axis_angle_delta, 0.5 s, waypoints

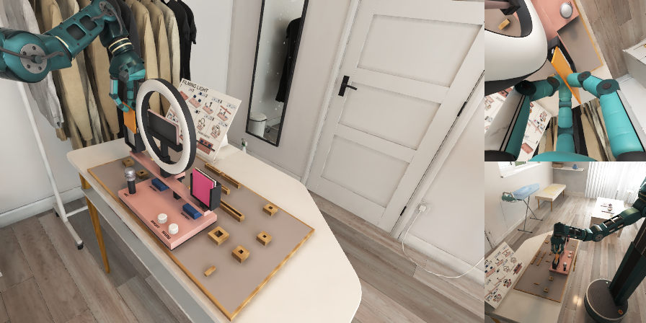R 640 8 310, 1 8 -100, -6 99 8, 1, tips 0 -7 152, 10 6 152, -6 4 152. Base. Camera 26 -523 595, 84 21 -51, 31 -94 11

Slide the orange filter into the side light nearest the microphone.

position: 0.3 0.6 -0.6; rotation: -0.90 0.43 0.04 4.8; gripper: 0.0; thumb: 0.0 0.7 -0.4; index: -1.0 -0.6 -0.6; middle: 0.9 -0.5 -0.6
base: 0.0 0.0 0.0
